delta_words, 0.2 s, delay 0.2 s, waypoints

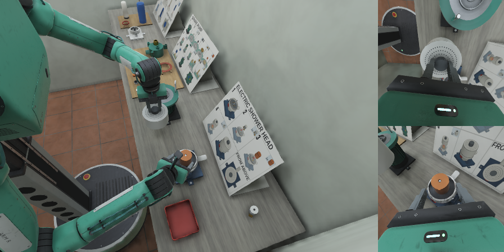R -8 777 393, 33 62 71, 91 0 -43, 76. L -129 693 598, 0 100 -1, 98 0 19, 33. Base. Camera 915, 2 81 59, 100 -3 0

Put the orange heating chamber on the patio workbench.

R right 2 down 4 away 5 L right 0 close 33 B500500499
